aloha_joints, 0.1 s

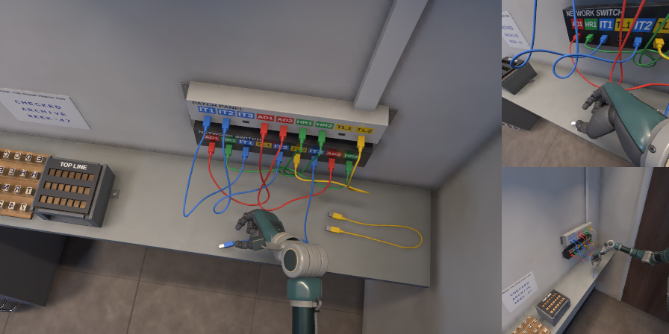R joints 28 43 -16 83 79 -67 12, 582 -224 971, -17 62 -77, 99 13 -11, 14, tips 15 26 125, 15 67 125, 6 43 74, -10 40 66, -21 39 59. Torso joints 789. Base. Camera 308 -292 2076, 38 6 -93, 16 -99 0
[0.484, 0.748, -0.285, 1.457, 1.385, -1.178, 0.213, 0.15, 0.015, 0.026, 0.125, 0.015, 0.067, 0.125, 0.006, 0.043, 0.074, -0.010, 0.040, 0.066, -0.021, 0.039, 0.059, 0.789, 0.000, 0.000, 0.000]

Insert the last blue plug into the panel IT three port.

[0.545, 0.698, -0.289, 1.275, 1.510, -1.253, -0.072, 0.14, 0.015, 0.026, 0.125, 0.015, 0.067, 0.125, 0.006, 0.043, 0.073, -0.010, 0.040, 0.066, -0.021, 0.039, 0.059, 0.789, 0.000, 0.000, 0.000]
